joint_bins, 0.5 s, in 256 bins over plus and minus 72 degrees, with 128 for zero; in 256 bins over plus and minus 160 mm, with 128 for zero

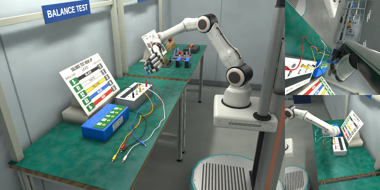R joints 30 34 81 5 128 117, 632 -77 221, 56 62 -56, -76 65 -5, 0, tips 23 53 154, 26 79 156, 9 64 89, -15 62 79, -31 60 72. Torso joints 467. Base. Camera 229 1411 756, 26 -87 -42, -96 -26 -5

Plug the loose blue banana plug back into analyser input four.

138 138 129 156 128 114 0 128 128 128 128 128 128 128 128 128 128 128 128 128 128 128 128 128 128 128
